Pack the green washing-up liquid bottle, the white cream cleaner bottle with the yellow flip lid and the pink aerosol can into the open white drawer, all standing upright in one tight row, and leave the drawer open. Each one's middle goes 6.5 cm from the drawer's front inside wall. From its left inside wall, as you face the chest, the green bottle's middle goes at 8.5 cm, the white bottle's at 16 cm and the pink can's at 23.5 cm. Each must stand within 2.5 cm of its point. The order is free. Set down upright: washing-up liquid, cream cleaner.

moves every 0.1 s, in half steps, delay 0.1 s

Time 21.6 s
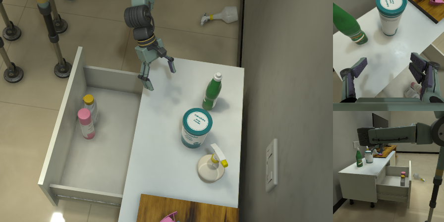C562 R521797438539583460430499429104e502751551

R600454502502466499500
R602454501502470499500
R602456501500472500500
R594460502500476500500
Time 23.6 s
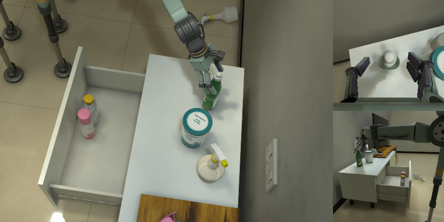C562 R565802437550584479461500408092e491752528

R506538498500502500460
R502528499500500500460
R500516500499500498460
R500504500499500498460
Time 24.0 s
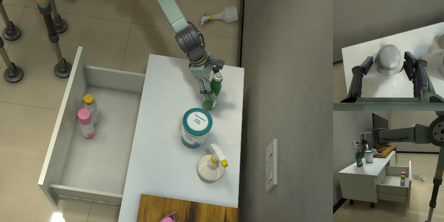C562 R566810436550584479460500408069e490755527

R501502502500500500490
R501500502500500500490
R501492502500500500490
R501482502
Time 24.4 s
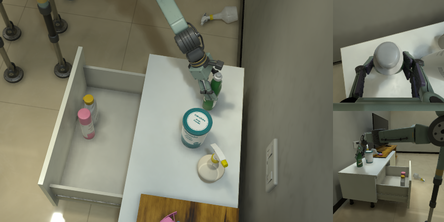C562 R566810436550583478460500408069e490755528

R501460497
R499442498
R497444499
R500460500
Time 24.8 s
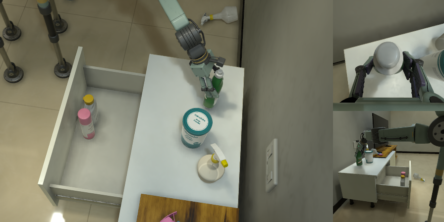C562 R566804436550584478460500408069e491752528

R499478498
hold
hold
R486496504500502500500
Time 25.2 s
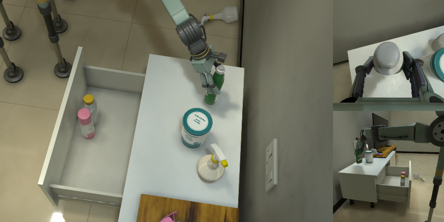C562 R566799436550584478460500408069e491750528

R469496509500506500500
R444496517500514500500
R420496522500522500500
R403496527501528502500
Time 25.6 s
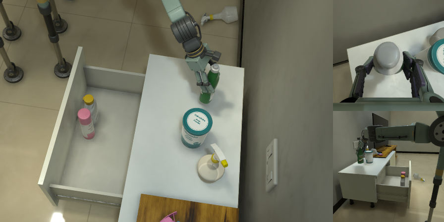C562 R557799438549583475453500412069e498750542

R396498530501534502500
R397498530501536502500
R401500528501538502500
R406500524501538502500
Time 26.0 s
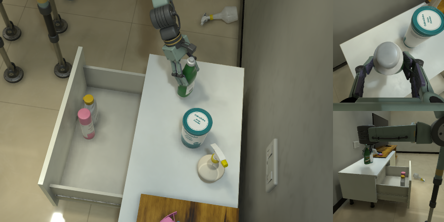C562 R536798444541583464433500425069e504751558

R409500525501538502500
R412500523501538502500
R415502524500538500500
R417506524500538500500
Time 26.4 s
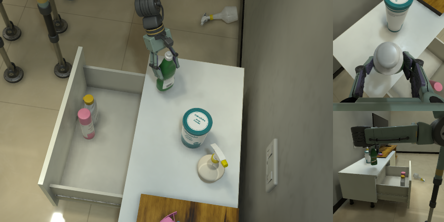C562 R517799449530584454416500447069e505753569

R417510524501540502500
R419514523501538502500
R419520525498538501500
R417528526498538501500
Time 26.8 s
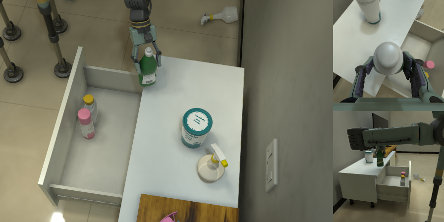C562 R499802454516584448404500472069e506757576

R419536525501538502500
R422548526503538501500
R426558524500538500500
R427570522500536500500
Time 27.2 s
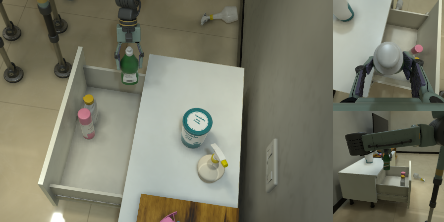C562 R482812460500584446400500500069e505763581

R430578520501534502500
R438584517501528502500
R440590516500524500500
R443592513500514500500
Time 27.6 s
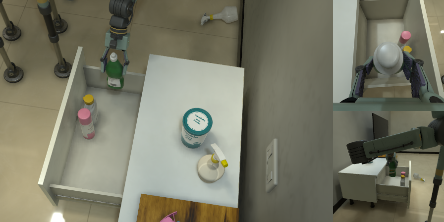C562 R468830463487584447403500523069e503773582

R446592511
R450596510
R453596511
R454596510
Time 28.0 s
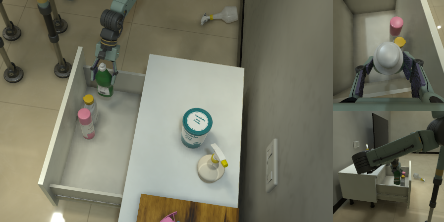C562 R457851466485584447404500527069e498787581

R458596509
R466584507
R478564505
R488546503
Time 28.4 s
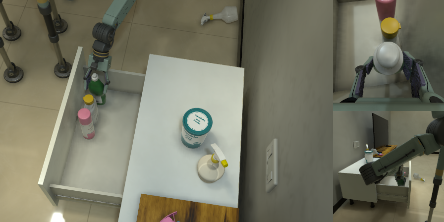C562 R449870467485584447404500527069e491798580

R496532502
R501522502
R501516502
hold
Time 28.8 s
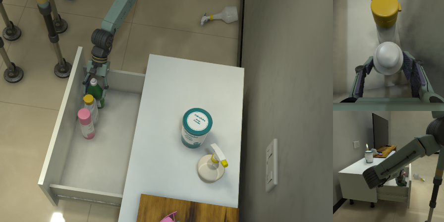C562 R448878467485584447404500527069e489801580

R501502502
hold
hold
R500502500502500499515
R500500500
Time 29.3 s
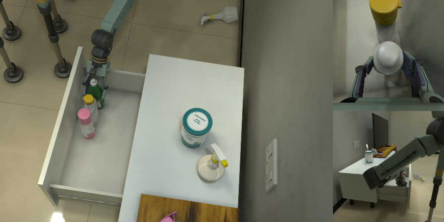C562 R448878467485583447404500527069e489801580

R502496499
R500490500
R500482500
R499470498
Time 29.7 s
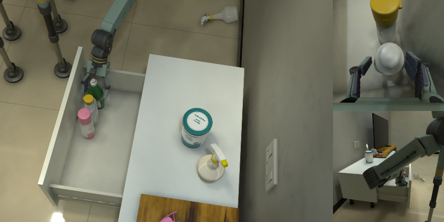C562 R448877467486584448404500527084e490800580

R499452498
R500434500
R504412498e526456500
R507398497
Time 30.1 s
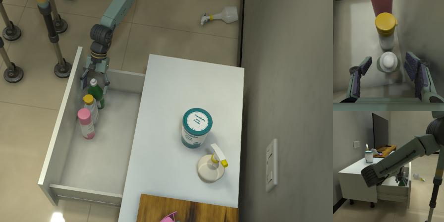C562 R448865467486584447404500527084e493794580

R517396493
R524400490501500502536
R532408484
R538418482
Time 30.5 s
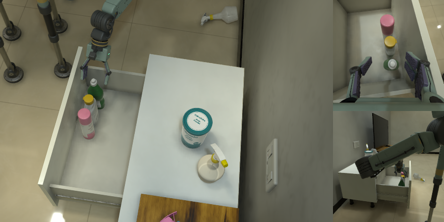C562 R452843466485584448404500527085e499783579

R531444485
R522468491
R513486495
hold
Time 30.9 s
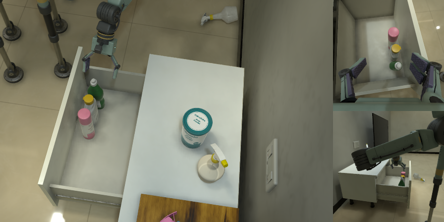C562 R458832463485584448404500527115e501777579

hold
hold
hold
hold
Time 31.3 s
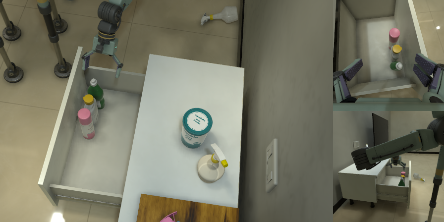C562 R458832463485584448404500527120e501777579

hold
hold
hold
hold
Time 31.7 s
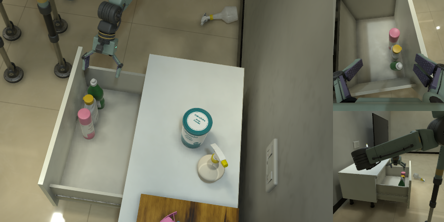C562 R458832463485584448404500527120e501777579

hold
hold
hold
hold
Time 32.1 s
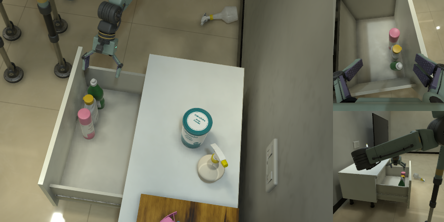C562 R458832463485584448404500527120e501777579

done
